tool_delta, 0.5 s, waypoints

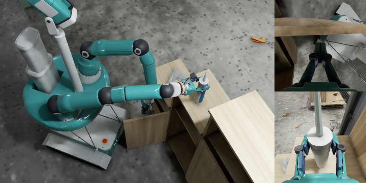R 307 1340 819, 86 34 38, 41 0 -91, 47. L -2 1836 909, -24 95 -17, -94 -27 -20, 0. Camera 2393, -2 87 50, 100 2 0

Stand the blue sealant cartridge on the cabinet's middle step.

R490500504500500500533 L499498506501500500500
